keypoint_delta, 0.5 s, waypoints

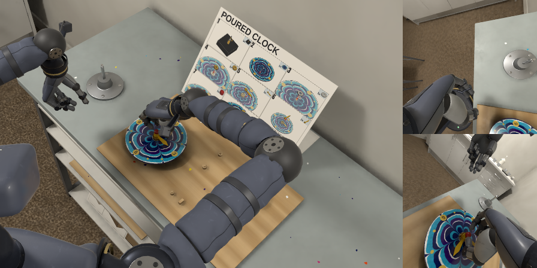R -62 1045 776, -3 100 2, -84 -4 54, 8, tips 18 30 106, 18 64 108, 7 43 73, -10 40 64, -22 39 59. L -276 965 805, 57 82 -8, 81 -58 -11, 32, tips 15 -23 124, 24 -70 125, 6 -70 125, -10 -41 66, -22 -39 60. Base. Camera 1112, 5 80 59, 100 -6 0

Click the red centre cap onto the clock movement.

R501495500495500503505501497t500505500i500496500m500501501r500500502l500500500 L500500500496503501503498500t500500500i500500500m500500500r500500499l501500499
